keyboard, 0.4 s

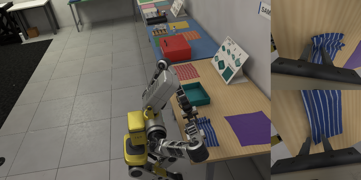R 254 1182 916, 31 94 14, 95 -31 -2, 36. L 256 1181 1116, 31 95 -6, 95 -31 -1, 36. Base. Camera 2006, -9 59 80, 99 15 0

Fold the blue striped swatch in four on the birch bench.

R> a2 r23 s2 j6 x1 L> a2 r24 s1 j6 x1
